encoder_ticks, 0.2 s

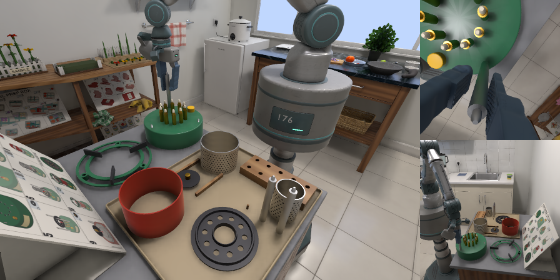R joints 64 36 107 0 37 118, 264 -476 156, 0 0 -100, -3 -100 0, 25. Torso joints 272. Base. Camera 917 19 454, -75 -35 -56, -43 90 2
2774,2461,3264,2045,2468,3394,25,272,0,0,2048

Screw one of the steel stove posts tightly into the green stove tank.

2765,2463,3260,2043,2470,3057,25,272,0,0,2048
